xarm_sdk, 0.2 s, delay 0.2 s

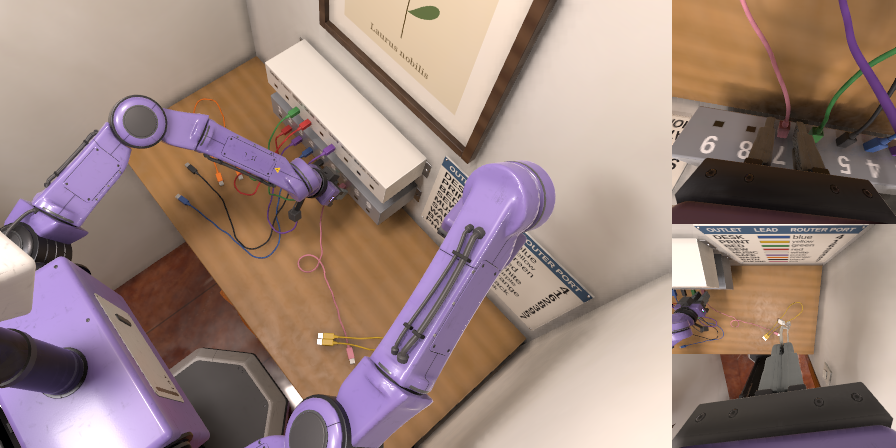R 595 -234 544, 4 1 -100, 19 -98 0, 4. L 666 143 121, 54 1 -84, -2 100 0, 27. Base. Camera 290 -302 1220, 26 31 -91, 78 -63 1
right.set_servo_cartesian([595.0, -234.4, 543.6, 180.0, -2.2, 11.0])
right.set_gripper_position(33)
left.set_servo_cartesian([665.9, 142.9, 120.9, 180.0, 32.5, -179.1])
left.set_gripper_position(245)
base.move(0.0, 0.0, 0.0)

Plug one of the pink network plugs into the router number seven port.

right.set_servo_cartesian([598.4, -216.5, 524.1, 180.0, -2.2, 7.8])
right.set_gripper_position(0)
left.set_servo_cartesian([635.4, 119.7, 147.9, 180.0, 32.6, -179.1])
